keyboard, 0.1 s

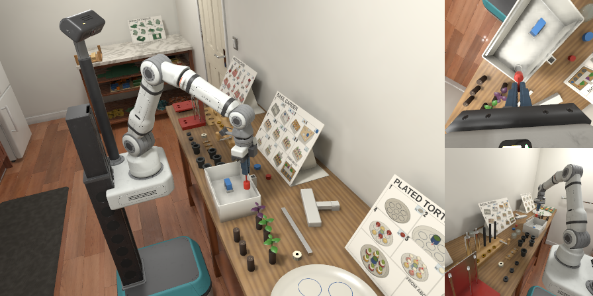R 19 727 1039, 0 100 0, 52 0 86, 5. Base. Camera 920, -5 51 86, 100 10 0

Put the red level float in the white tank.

> f17 s1 x4
